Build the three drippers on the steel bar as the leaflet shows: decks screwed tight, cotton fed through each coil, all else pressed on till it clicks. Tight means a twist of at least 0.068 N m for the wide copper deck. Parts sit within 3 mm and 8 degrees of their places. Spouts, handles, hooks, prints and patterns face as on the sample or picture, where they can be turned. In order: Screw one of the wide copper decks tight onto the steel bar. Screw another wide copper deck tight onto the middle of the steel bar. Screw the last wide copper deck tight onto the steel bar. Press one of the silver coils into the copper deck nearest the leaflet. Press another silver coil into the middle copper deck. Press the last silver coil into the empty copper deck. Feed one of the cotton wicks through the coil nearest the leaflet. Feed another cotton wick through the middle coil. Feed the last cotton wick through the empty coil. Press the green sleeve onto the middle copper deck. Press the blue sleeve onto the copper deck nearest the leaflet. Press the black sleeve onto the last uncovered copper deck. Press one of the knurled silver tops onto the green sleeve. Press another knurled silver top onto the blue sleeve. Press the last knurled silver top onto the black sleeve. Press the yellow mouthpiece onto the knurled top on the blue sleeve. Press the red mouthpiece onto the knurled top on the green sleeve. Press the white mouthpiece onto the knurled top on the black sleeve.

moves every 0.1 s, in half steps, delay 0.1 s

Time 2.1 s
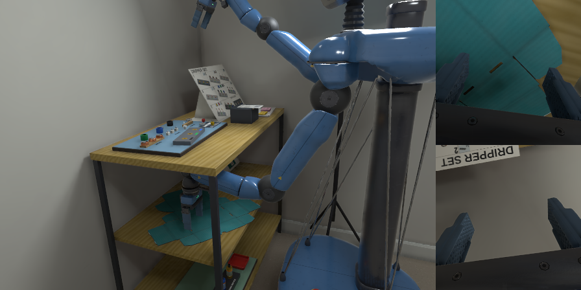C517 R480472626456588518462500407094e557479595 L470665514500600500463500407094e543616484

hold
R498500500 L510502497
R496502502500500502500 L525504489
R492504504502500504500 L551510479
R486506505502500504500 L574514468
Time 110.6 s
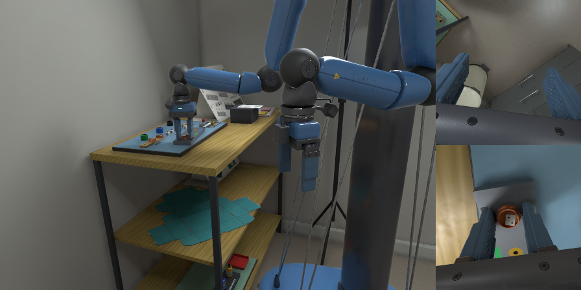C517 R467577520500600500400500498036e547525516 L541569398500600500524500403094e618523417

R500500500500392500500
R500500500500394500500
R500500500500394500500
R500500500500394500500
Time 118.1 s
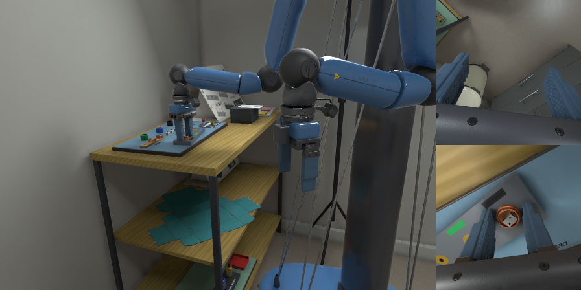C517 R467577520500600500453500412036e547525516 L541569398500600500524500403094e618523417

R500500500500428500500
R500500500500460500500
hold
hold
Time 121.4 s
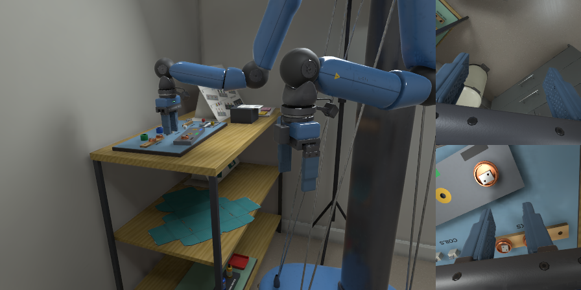C517 R450572522500600500457500410036e527518517 L541569398500600500524500403094e618523417

R437504509500494502500
R454504506500496502500
R472504503
R484504501500498500500
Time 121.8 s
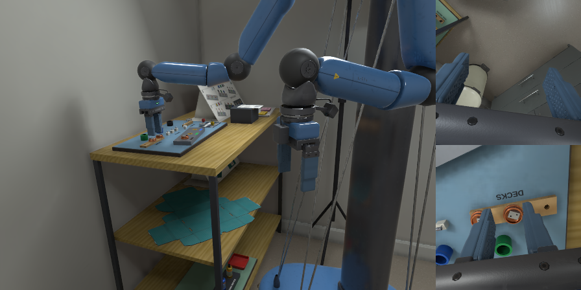C517 R437573524500600500462500408036e516512518 L541569398500600500524500403094e618523417

hold
R498502500
hold
hold
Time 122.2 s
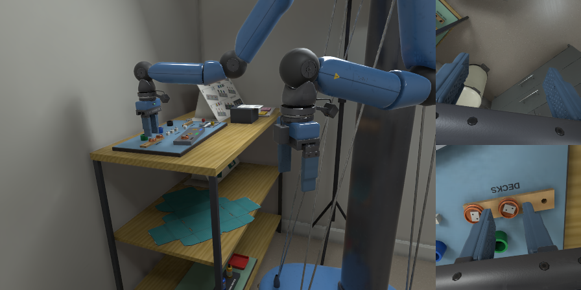C517 R435574524500600500462500407036e515512518 L541569398500600500524500403094e618523417

hold
R500500500500486500500
R498500500500472500500
R498500500500456500500
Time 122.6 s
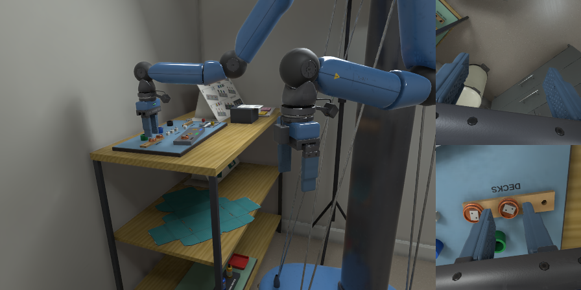C517 R435574524500600500472500404036e515511518 L541569398500600500524500403094e618523417

R500502500500440500500
R500502500500436502500
R500502500500440502500
R502500500502442500500
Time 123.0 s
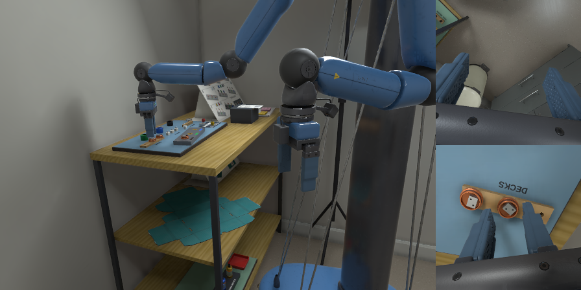C517 R435574524499600500517500402036e515512518 L541569398500600500524500403094e618523417

R502500500502444500500
R500502500500446500500
R500502500500448500500
R500500500500448500500
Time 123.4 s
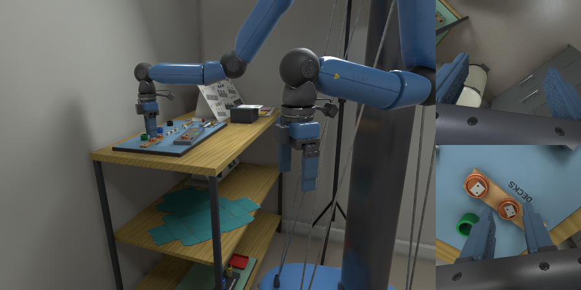C517 R435574524499600500552500415036e515512518 L541569398500600500524500403094e618523417

R500500500500450500500
R500500500500452500500
R500500500500454500500
R500500500500456500500
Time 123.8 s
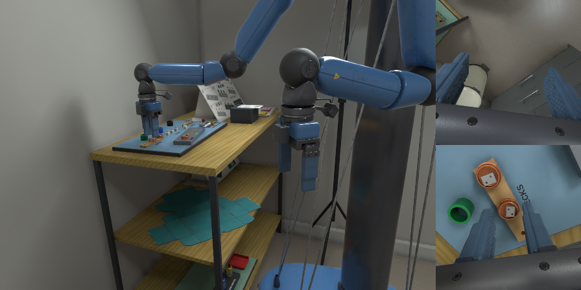C517 R435575524500600500580500440036e515512518 L541569398500600500524500403094e618523417

R500502500500456500500
R500502500500458500500
R500502500500462500500
R500512500502476500500
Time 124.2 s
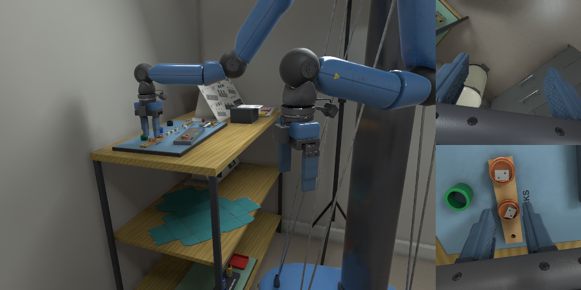C517 R435575524500600500596500472036e515511518 L541569398500600500524500403094e618523417

R502520500
R500518500500500500500
R500510500
R500504500
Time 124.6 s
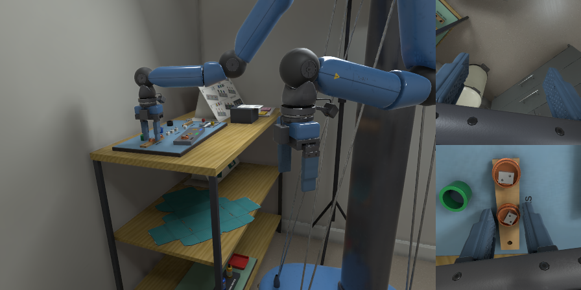C517 R435579524500600500597500476036e514511518 L541569398500600500524500403094e618523417

R502502500500500500464
hold
R500500500
hold
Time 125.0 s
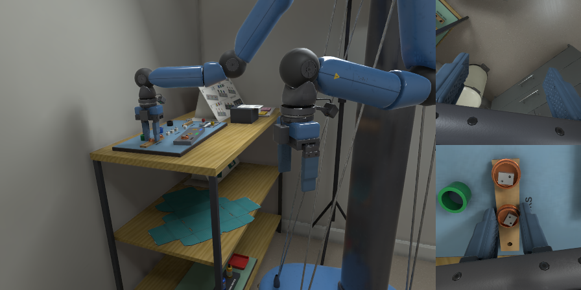C517 R435579524500600500597500476028e515511518 L541569398500600500524500403094e618523417

hold
hold
R500492500
R500482500
R500472500
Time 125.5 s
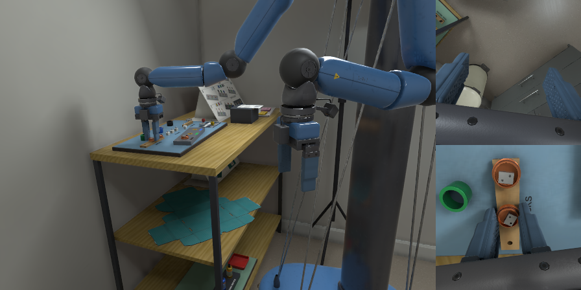C517 R435577524500600500597500476028e515511518 L541569398500600500524500403094e618523417

R506464502500496500500
R528468509500476500500
R553478519500454500500
R571490524500436500500
